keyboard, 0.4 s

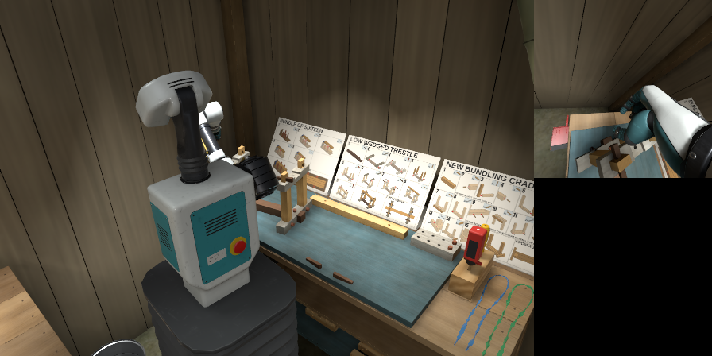R -290 661 1542, -7 100 0, -23 -2 97, 15, tips 15 26 124, 15 68 126, 6 43 74, -10 40 66, -21 39 59. Base. Camera 960, -3 47 88, 100 7 0

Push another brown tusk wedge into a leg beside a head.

> d25 r11 s91 k4 q5 j11
